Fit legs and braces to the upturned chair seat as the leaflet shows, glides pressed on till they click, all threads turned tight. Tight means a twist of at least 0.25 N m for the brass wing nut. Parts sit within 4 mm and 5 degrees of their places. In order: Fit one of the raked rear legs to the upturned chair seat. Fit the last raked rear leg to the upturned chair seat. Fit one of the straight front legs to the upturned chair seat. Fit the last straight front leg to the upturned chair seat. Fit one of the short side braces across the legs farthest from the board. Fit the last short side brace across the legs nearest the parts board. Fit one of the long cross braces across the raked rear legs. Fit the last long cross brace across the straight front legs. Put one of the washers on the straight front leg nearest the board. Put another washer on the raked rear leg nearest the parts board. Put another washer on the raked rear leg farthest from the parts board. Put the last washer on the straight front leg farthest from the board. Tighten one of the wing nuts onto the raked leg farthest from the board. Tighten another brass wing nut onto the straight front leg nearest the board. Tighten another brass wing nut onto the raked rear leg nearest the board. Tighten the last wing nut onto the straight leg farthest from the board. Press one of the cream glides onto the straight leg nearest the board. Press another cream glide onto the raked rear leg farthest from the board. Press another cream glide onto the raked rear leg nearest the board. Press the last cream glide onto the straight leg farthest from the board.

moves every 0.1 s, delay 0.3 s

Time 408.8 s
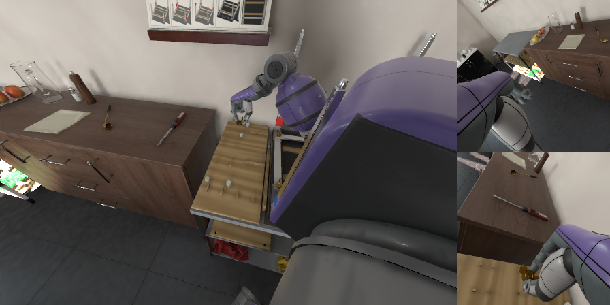C545 R512579373500600501420500560005t516533624i516561625m507545566r490542559e570576316 L370485208500600500576500435096t515512623i521394624m504394625r487393622e428482149 E450545

R505502496
R511507493498503500500
R518513489497507499500
R527519485495513499500
R535522482493519499500
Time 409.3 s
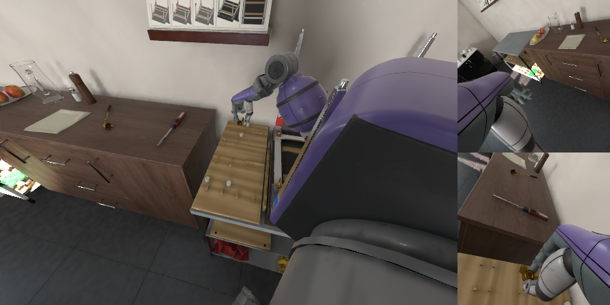C545 R513580372500600501420500560005t516533624i516561625m507545566r490542559e571577315 L370485208500600500576500435096t515512623i521394624m504394625r487393622e428482149 E450545

R542522481491523500500t500506499e520512466
R546519480491526501500t500507498i501493498r500501499e523508464
R549516479491527501500t500509497i501492498m500500499e526503462
R549513479492527502500t501510497i502491498m500500498r500501498e527499461
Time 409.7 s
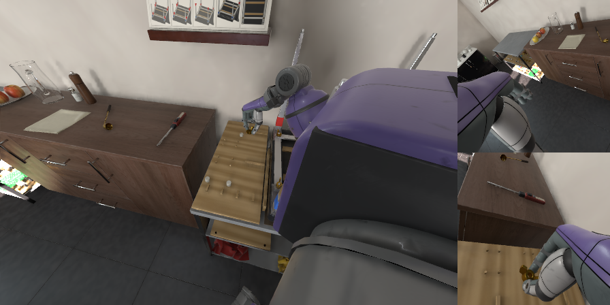C545 R524587366500600494432505573005t516533624i516561625m507545566r490542559e575583306 L370485208500600500576500435096t515512623i521394624m504394625r487393622e428482149 E450545

R549510480493528502500t501510497i502489497e524497460
R551508479494528502500t501511497i502487496e521496459
R552505478496528502500m500500499e517496458
R554504477497528502500e510500458
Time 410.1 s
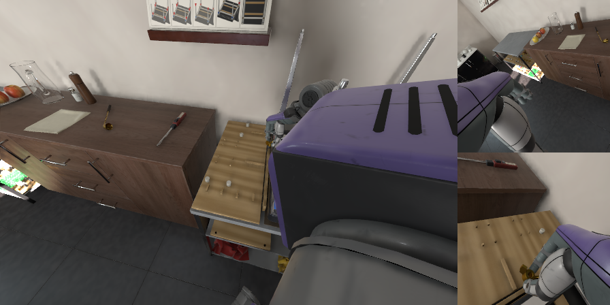C545 R543594357493598483464513592004t515534624i516561625m507545565r490543557e585585289 L370485208500600500576500435096t515512623i521394624m504394625r487393622e428482149 E450545

R553502476498528502500i501490497e504502461
R554502474498529501500t502512496i502489496r500500499e508495458
R554500474499529499500e507492460
R555499473500529498500t501510497i501490497e501496464
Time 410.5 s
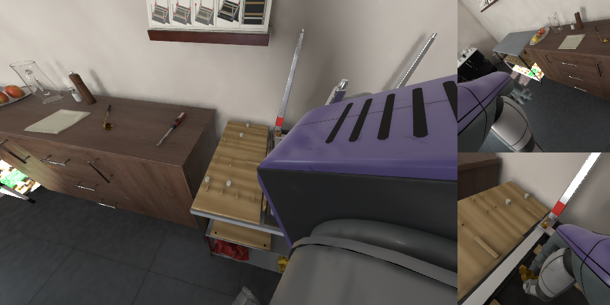C545 R564596348481597482503518598003t515534624i516560625m507545563r490543556e591584272 L370485208500600500576500435096t515512623i521394624m504394625r487393622e427482149 E450545

R555499471501529497500t501508498i501491498
R552499471501528495500t501509497i502490497
R553498469500529493500t501511497i502488496
R551499469499529493500
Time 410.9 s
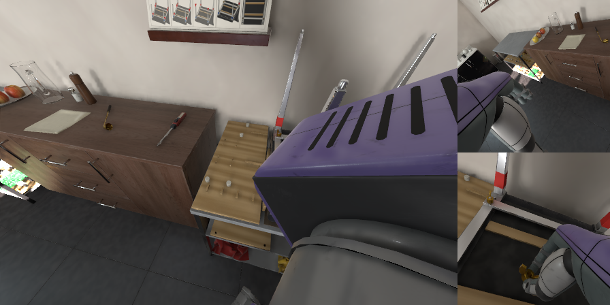C545 R587596337475596491544519588003t516534624i516560625m507545563r490543556e593583255 L370485208500600500576500435096t515512623i521394624m504394625r487393622e427482149 E450545

R550500467498529492500t501512496
R548501467498528491500
R545502465497528490500
R541504465496526491500
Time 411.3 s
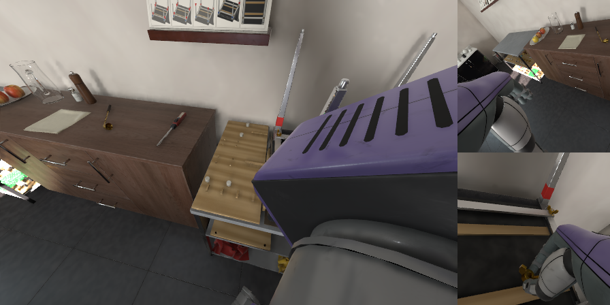C545 R610595324481598501577514562003t516534624i516560625m507545563r490543555e591582243 L370485208500600500576500435096t515512623i521394624m504394625r487393622e428482149 E450545

R534507467496524493500
R526508472497520495500
R518509478497515496500
R511508485498510498500t501509497i502490496
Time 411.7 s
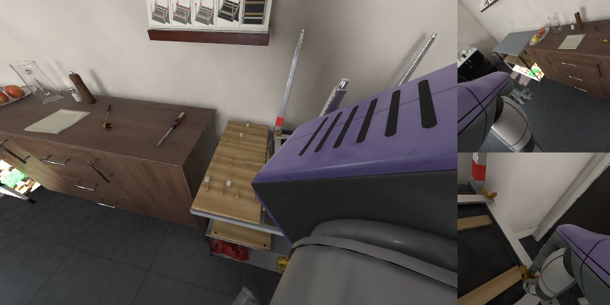C545 R629596309494600503596505526003t516534624i516560625m507545563r490543555e589581237 L370485208500600500576500435096t515512623i521394624m504394625r487393622e428482149 E450545

R505505492499505500500t500505499i501494498
R502502497500502500500t500504499i501495499m500500501r500500501
Rm500500502r500500502
Rr500499502
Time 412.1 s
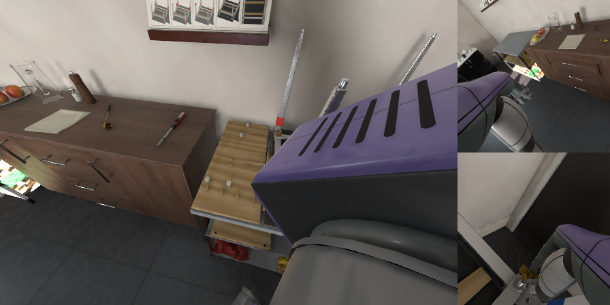C545 R638599300500600500600500503003t516534624i516560625m507545563r490543555e587581234 L370485208500600500576500435096t515512623i521394624m504394625r487393622e428482149 E450545

R499501501m500500502r500499502
R498504502
R498508502
R498508501
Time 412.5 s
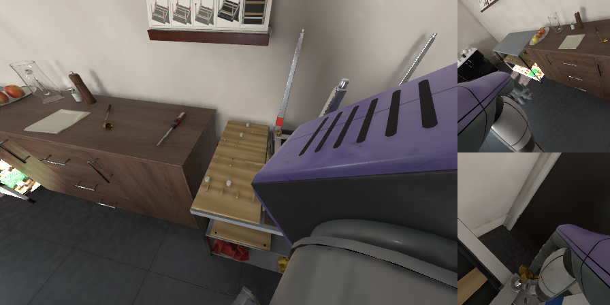C545 R639600299500600500600500501004t515533624i516561626m507545564r490542557e587581234 L370485208500600500576500435096t515512623i521394624m504394625r487393622e428482149 E450545

R499506500
hold
hold
hold
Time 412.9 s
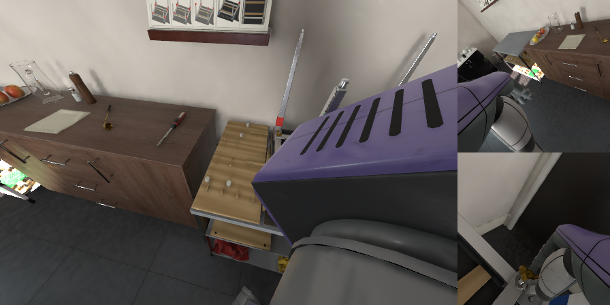C545 R638602299500600500600500502004t515533624i516561626m507545566r490542558e586582234 L370485208500600500576500435096t515512623i521394624m504394625r487393622e428482149 E450545

R501501499
R501502499
R501502499
R500502499
R500502500
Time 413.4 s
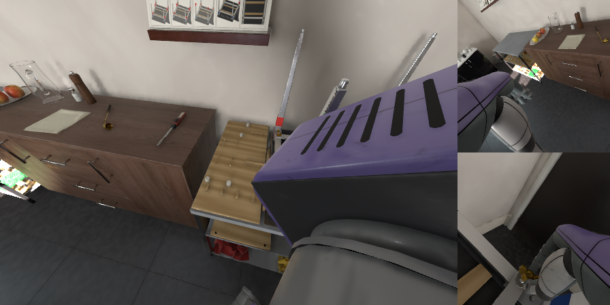C545 R638603299500600500600500502004t515533624i516561626m507545566r490542558e586583234 L370485208500600500576500435096t515512623i521394624m504394625r487393622e428482149 E450545

R500501500
R501501500
hold
R500501500
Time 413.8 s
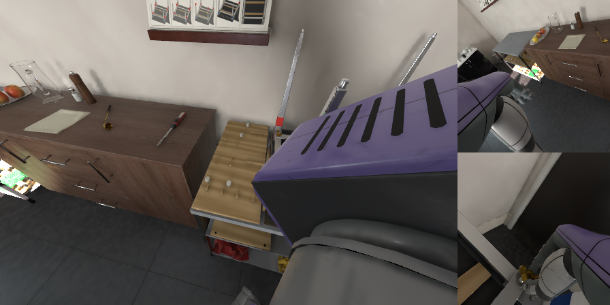C545 R638604299500600500600500502004t515533624i516561626m507545566r490542558e585583233 L370485208500600500576500435096t515512623i521394624m504394625r487393622e428482149 E450545

R500501500
R500502500
R500502500
R500503500
